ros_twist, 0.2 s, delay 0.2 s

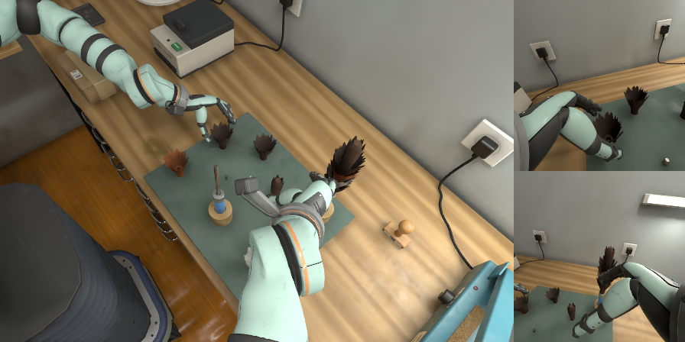R 540 -238 281, 8 61 -79, 99 -14 -1, 79, tips 13 -7 104, 17 84 106, 3 86 105. L 577 45 87, 14 -56 -82, -97 -25 0, 66, tips 13 0 105, 17 -79 107, 3 -78 105. Base. Camera 336 -392 764, 32 38 -87, 82 -57 5

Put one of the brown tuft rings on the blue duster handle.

right_twist: {linear: {x: -0.003, y: 0.001, z: 0.001}, angular: {x: 0.00, y: 0.00, z: 0.00}}
right_gripper: {position: 0.079}
right_thumb: {thumb_x: 0.000, thumb_y: 0.000, thumb_z: 0.000}
right_index: {index_x: 0.000, index_y: 0.000, index_z: 0.000}
right_middle: {middle_x: 0.000, middle_y: 0.000, middle_z: 0.000}
left_twist: {linear: {x: 0.000, y: 0.000, z: 0.000}, angular: {x: 0.00, y: 0.00, z: 0.00}}
left_gripper: {position: 0.066}
left_thumb: {thumb_x: -0.002, thumb_y: 0.019, thumb_z: -0.004}
left_index: {index_x: -0.001, index_y: 0.007, index_z: 0.003}
left_middle: {middle_x: -0.001, middle_y: -0.001, middle_z: 0.000}
cmd_vel: {linear: {x: 0.000, y: 0.000}, angular: {z: 0.00}}
